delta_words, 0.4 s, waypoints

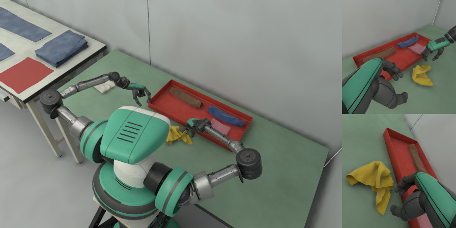R 144 1194 895, 0 100 1, -26 -1 96, 30, tips 15 24 124, 23 70 125, 6 69 125, -10 40 66, -21 40 59. L -124 1061 1003, 33 81 -48, -82 0 -57, 36, tips 15 -21 124, 23 -72 125, 6 -73 125, -10 -41 66, -21 -39 60. Base. Camera 1274, 2 76 65, 100 -3 0

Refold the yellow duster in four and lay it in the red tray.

R left 6 down 66 away 1 ccw 4 open 1t500500500i500500500m500501500r500500499l500500500 L right 0 close 1t500500500i500500500m500501500r500500500l500500500 B500500500
